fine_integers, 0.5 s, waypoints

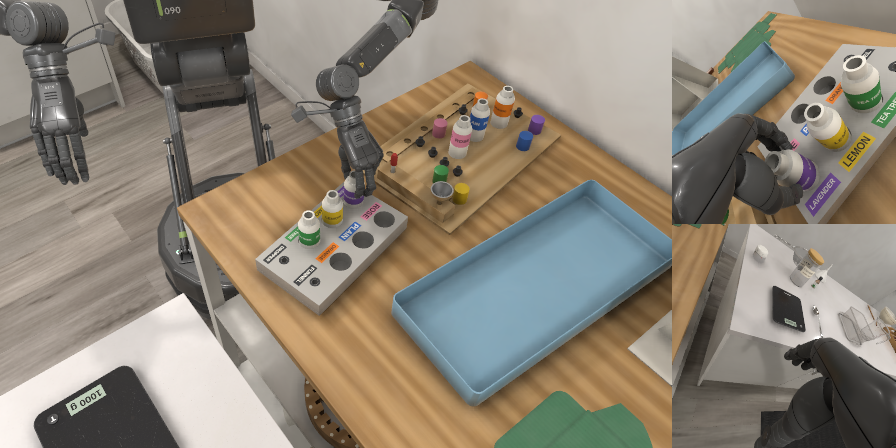R 519 -220 316, 0 0 -100, 100 0 0, 96, tips 15 -12 123, 21 106 124, 4 106 125, -13 107 122, -28 104 102. L 492 289 95, 1 -1 -100, -95 -31 0, 41, tips 15 -18 125, 24 -74 126, 6 -74 126, -10 -43 56, -22 -42 51. Base. Camera 1396 43 1081, -62 14 -77, 22 98 0
51871,-22027,31624,-22201,-22198,24,9600,1495,-1203,12307,2111,10564,12424,395,10633,12533,-1254,10668,12163,-2815,10436,10223,49206,28913,9544,25408,-18428,185,4063,1512,-1835,12467,2416,-7403,12577,617,-7394,12550,-993,-4256,5617,-2180,-4172,5083,0,0,0

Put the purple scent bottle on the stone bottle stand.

51857,-22091,31625,-22209,-22207,29,9600,1492,-1200,12307,2113,10562,12425,393,10631,12533,-1256,10666,12164,-2815,10434,10224,47392,32609,14536,25569,-18225,217,5281,1511,-1059,12462,2414,-8229,12554,619,-8225,12527,-987,-4174,5921,-2179,-4071,5381,-1,4,-1
